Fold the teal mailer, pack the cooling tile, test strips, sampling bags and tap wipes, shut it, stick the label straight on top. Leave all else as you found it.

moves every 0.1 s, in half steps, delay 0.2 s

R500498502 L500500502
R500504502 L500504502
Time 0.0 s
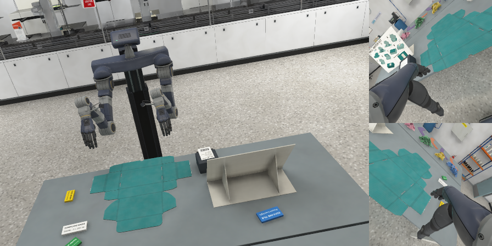C530 R334725630500600500525500403096t515488623i521606624m504606625r487607622l472604602e335740690 L429746673500600500475500597096t515512623i521394624m504394625r487393622l472396602e438755746

R502518502e500518500 L500518502e500518500
R501534504e500536500 L502534502e500536498
R502544502e502544502 L502546502e500544502
R500548502e501546506 L500548502e501542508
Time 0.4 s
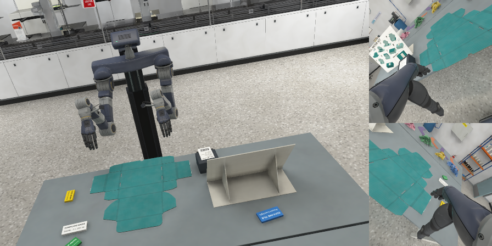C530 R334730630500600500525500403096t515488623i521606624m504606625r487607622l472604602e335744690 L429751674500600500475500597096t515512623i521394624m504394625r487393622l472396602e438759746

R500542502e499542504 L500542502e501540504
R500536502e500538500 L502538502e500538500
R502530502e501534494 L502530502e499538492
R502516502e499522490 L500516502e498528486
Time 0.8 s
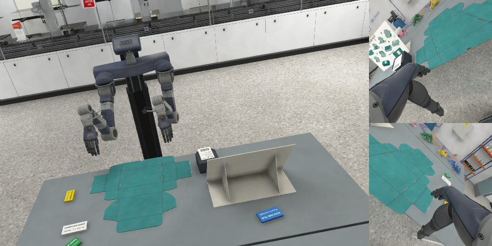C530 R334740630500600500525500403096t515488623i521606624m504606625r487607622l472604602e336754691 L429761673500600500475500597096t515512623i521394624m504394625r487393622l472396602e438768747

Le499510490
hold
hold
hold
